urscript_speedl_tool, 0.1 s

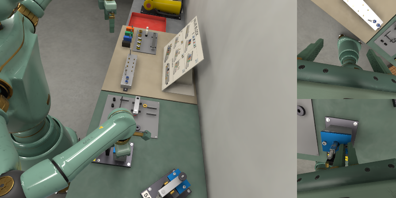R -17 686 311, -1 100 7, 27 7 -96, 8. L -128 507 883, 0 100 0, 33 0 -94, 110. Base. Camera 1653, 10 76 64, 99 -13 0

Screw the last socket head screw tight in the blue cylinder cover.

speedl(in_tool([0.000, 0.000, 0.000, 0.02, 0.04, 2.12]), a=5) # right
rq_move(255) # right
speedl(in_tool([0.000, 0.000, 0.000, 0.00, 0.00, 0.00]), a=5) # left
rq_move(0) # left
set_base([0.000, 0.000, 0.00])
